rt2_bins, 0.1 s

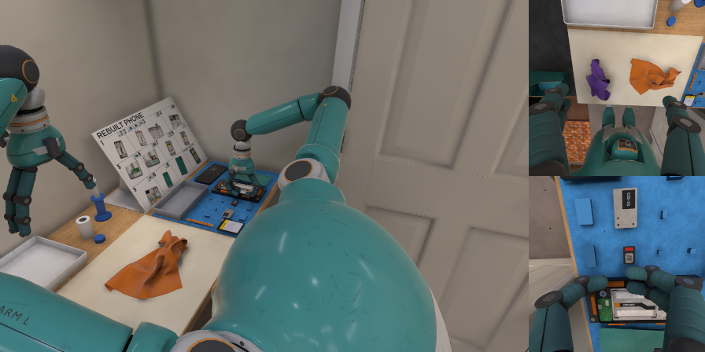R 349 -491 28, -3 8 -100, 100 1 -3, 22, tips 0 -20 130, 12 18 131, -12 20 132. L 480 45 314, 0 0 -100, 0 -100 0, 126, tips 0 75 145, 12 -74 147, -12 -74 147. Base. Camera -37 379 664, 29 -81 -50, -94 -34 2

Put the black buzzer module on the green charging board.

0 131 134 126 125 127 129 211 128 128 128 128 128 128 128 128 128 128 128 128 128 128 128 0 128 128 128 128 128 128 128 128 128 128 128 128
